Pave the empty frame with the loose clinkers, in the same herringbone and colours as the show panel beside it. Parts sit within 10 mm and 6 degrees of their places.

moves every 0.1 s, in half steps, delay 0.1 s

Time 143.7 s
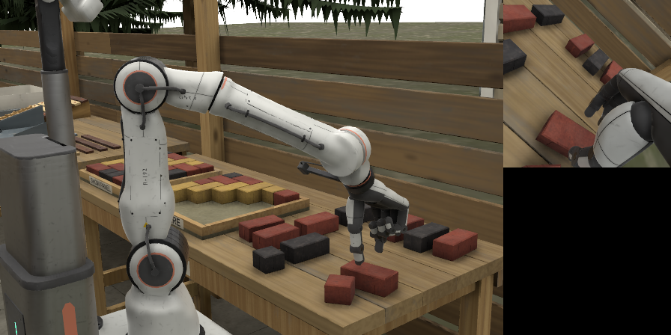C514 R560636584500600500568500574038t521525677i521608678m509562606r486557594l469556585e445535552

R498500501
hold
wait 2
R502518499
R504536499
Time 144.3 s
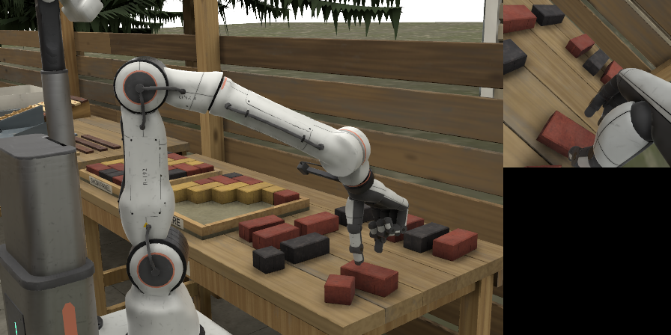C514 R560636584500600500567500574038t521525677i521608678m509562606r486557594l469556585e445535552

R503546500
R500540500
R498528497
R498516497
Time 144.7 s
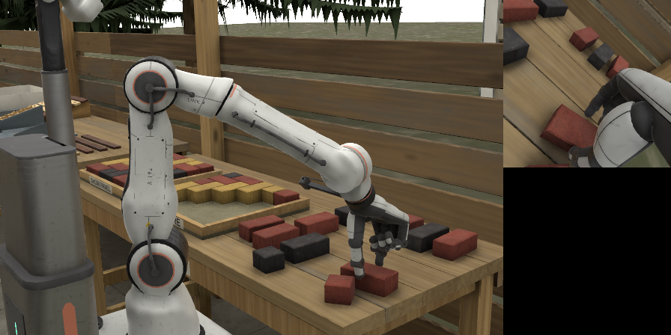C514 R561645584499600500567500574039t521525677i521608678m509562606r486557594l469556585e450535552

R496508498
R497502500
hold
Rt501501500i500498500
Ri500492500
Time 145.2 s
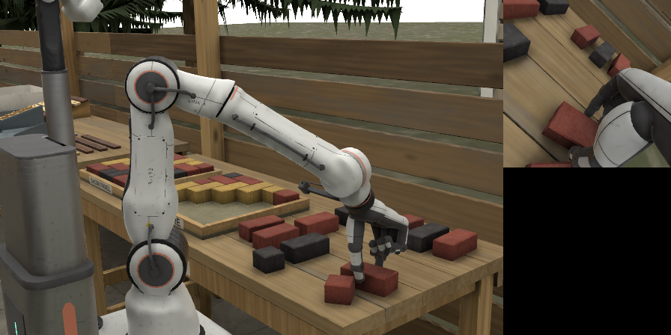C514 R560647583500600500567500574038t521526677i521608678m509562606r486557594l469556585e450535552

Ri500488500
R500500500i500488500
Rt501508499i501495499m500500499r500500499l501500499
Rt502524496i503483496m500500496r500500496l501500497
Rt503537491i504470491m500499495l501501496
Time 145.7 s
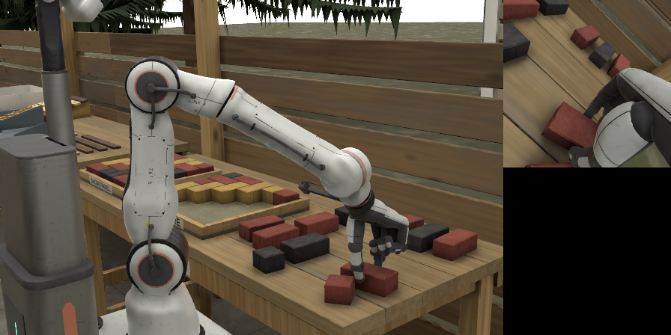C514 R561647584500600500567500574035t521526677i521601679m509562606r486557594l469556585e450535552

Rt503539489i504465489m500500495r500500496
Rt503540489i504463488m500500495r500500496l501501496
R500500500m500500496r500500496
Rm500500496r500501496l501501497
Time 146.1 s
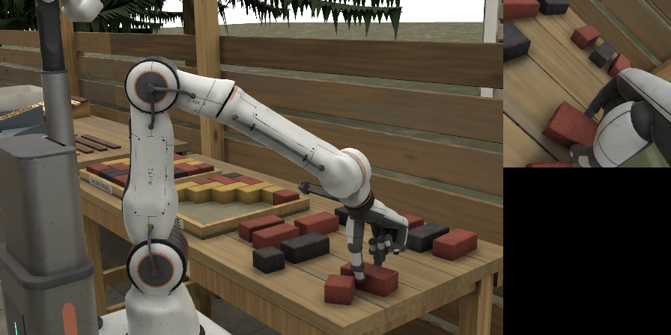C514 R560647583500600500567500574032t521529676i521602678m509562599r486557589l470557580e450535552

Rm500500496r500501496l500501497
hold
R500498500m500500496r499501496l500501497
R500484500m500500496r499501496l500501497
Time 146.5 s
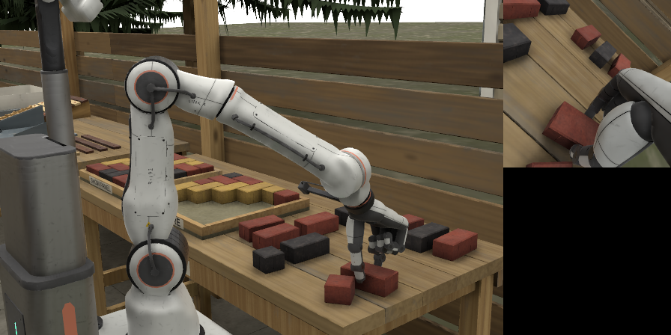C514 R560647584500600500567500574032t520529677i520601678m509562594r486558584l470558576e450535552

R500464500
R500430500m500501497r500502498l500501498
R496406505
R484410533500502500500
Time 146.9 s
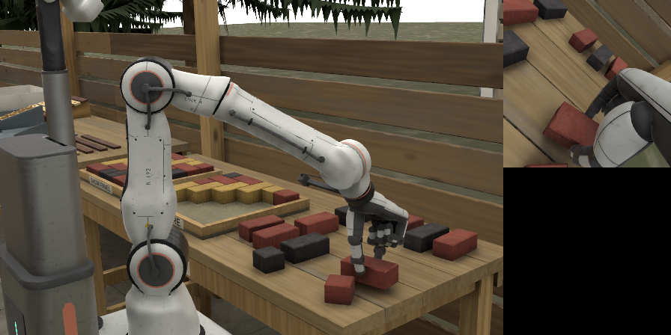C514 R560640584500600500567500574032t520529677i520601678m509562590r486559580l469559573e447535552

R470436565m500501500r499502499
R460466589500504500500
R455482597500504500500
R454494598500504500500
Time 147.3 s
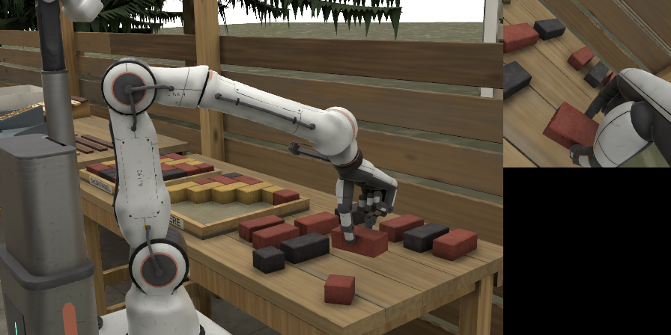C514 R555627596500600500569500572032t520529677i520601678m509564589r485561579l469560572e438535550

R455498600
R455498600503504500500
R455498597503504500500
R454498598503504500500
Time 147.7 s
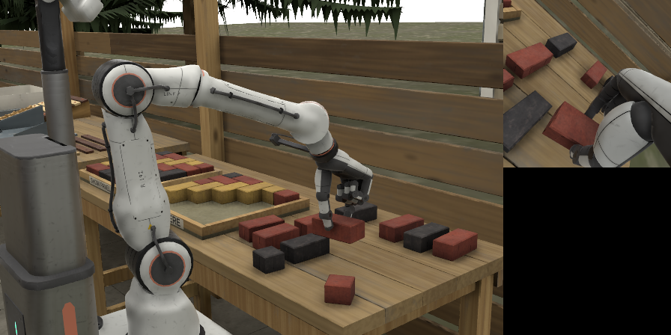C514 R546627618500600499571501570033t520529677i520601678m509564589r485561579l469560572e436535547

R455496597502504499500
R458496597502504499500
R458496597503504500500
R455498597503504500500
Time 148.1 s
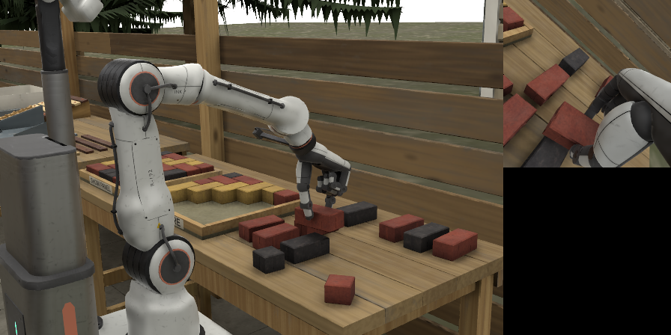C514 R536627639500600499573501568033t520529677i520601678m509564589r485561579l469560572e441535547

R455496597503504500500
R455496597504504499500
R455496597504504499500
R457498596503504500500
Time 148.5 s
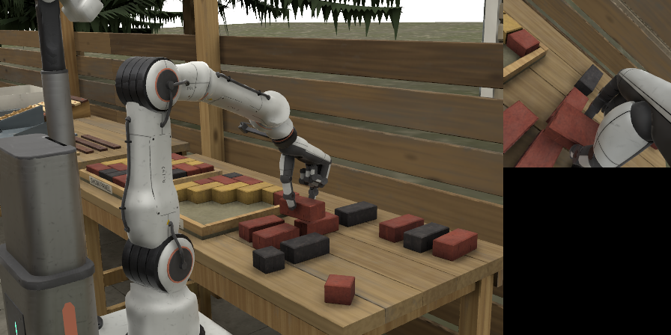C514 R527628661500600499575500566033t520529677i520601678m509564589r485561579l469560572e448535554

R457496596503504500500
R455496597503504500500
R455496597503504500500
R457496596502504499500
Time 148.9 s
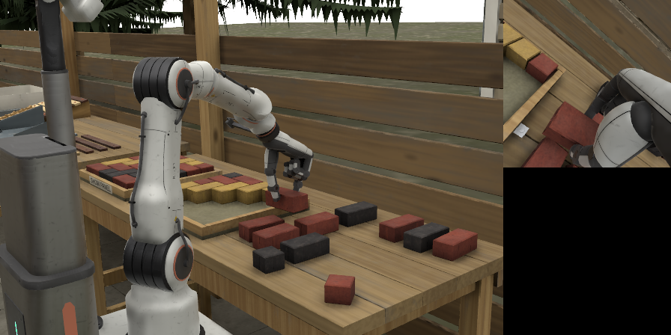C514 R517629683500600500577500563033t520529677i520601678m509564589r485561579l469560572e453536567

R455496597502504499500t502539489
R456496594503504500500
R458496590
R462494582503502500500
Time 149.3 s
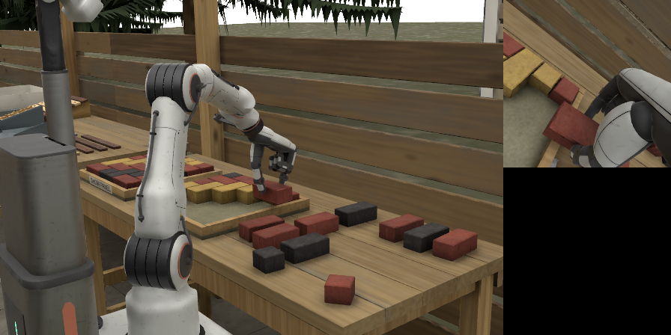C514 R508629705500600499579500561033t520529677i520601678m509564589r485561579l469560572e456541584

R465494573
R477494550
R486494529
R495492511503502500500
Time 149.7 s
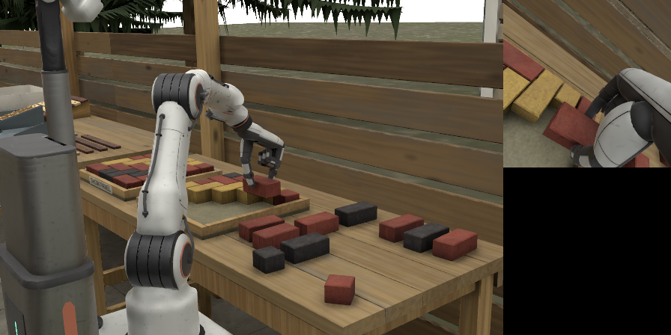C514 R501630721500600499580500560032t519529677i520601678m509564589r485561579l469560572e456548597

hold
hold
R500494497
hold
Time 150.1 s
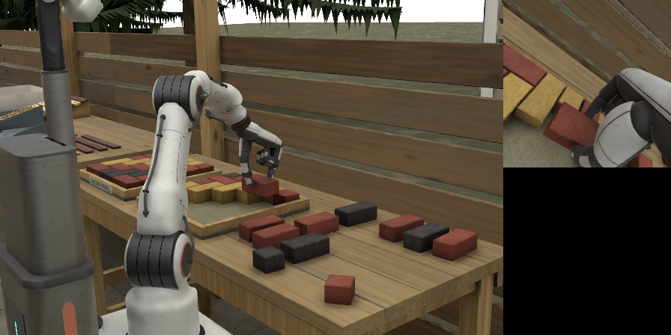C514 R500630723500600500581500559032t519529677i520601678m509564589r485561579l469560572e456548598

hold
R499492496
hold
R499492496
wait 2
R497500500
R493506500
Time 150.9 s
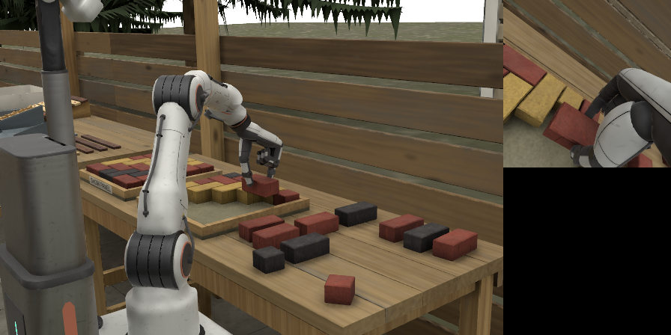C514 R500630723500600500581500559032t519529677i520601678m509564589r485561579l469560572e456548598

R493512500499498498500
R497514500
R499516498500500500500
R499518498
